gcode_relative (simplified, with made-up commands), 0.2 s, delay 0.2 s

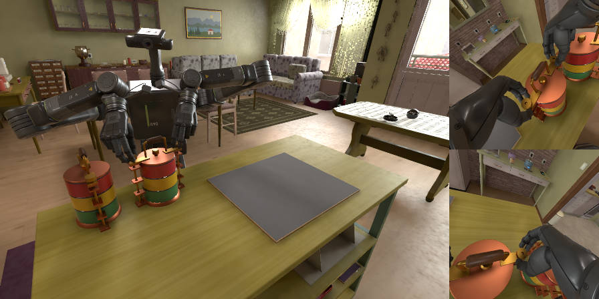R 507 -129 187, 5 20 -98, 97 -26 0, 24, tips 16 28 124, 24 67 125, 5 67 125, -10 42 56, -22 42 51. L 447 18 186, -5 -21 -98, -98 20 1, 23, tips 15 -27 124, 25 -66 126, 5 -65 126, -10 -43 56, -22 -42 51. Base. Camera 1186 -70 508, -85 30 -43, 33 94 1

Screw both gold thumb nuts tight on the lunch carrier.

T1 G91 G1 X0.7 Y-1.9 Z-0.8 A0.3 B0.0 C22.8 S31.1
T1 M100 (thumb) -0.1 -1.0 0.0
T1 M100 (index) 0.1 1.2 0.0
T1 M100 (ring) 0.1 0.4 4.2
T1 M100 (little) -0.5 -0.6 2.7
T2 G91 G1 X-0.1 Y-2.5 Z0.1 A0.3 B-0.1 C22.3 S34.2
T2 M100 (middle) 1.0 1.0 -0.1
T2 M100 (ring) 0.0 1.0 4.0
T2 M100 (little) 0.9 2.2 4.2
